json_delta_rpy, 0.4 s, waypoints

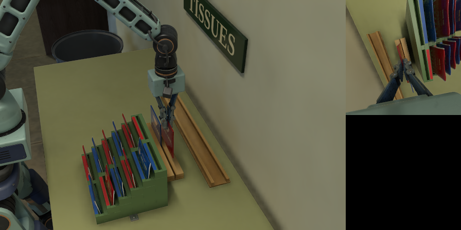R 509 -94 185, 0 0 -100, -100 0 0, 3. Base. Camera 218 -1031 971, 25 75 -61, 95 -32 -1

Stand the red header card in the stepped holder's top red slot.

{"arm": {"position": {"x": -30.5, "y": 20.3, "z": 78.1}, "rotation": {"roll": 0.1, "pitch": 0.0, "yaw": 0.0}, "grip": 0.00}, "base": {"forward": 0.2, "left": 0.2, "turn_left": 0.0}}
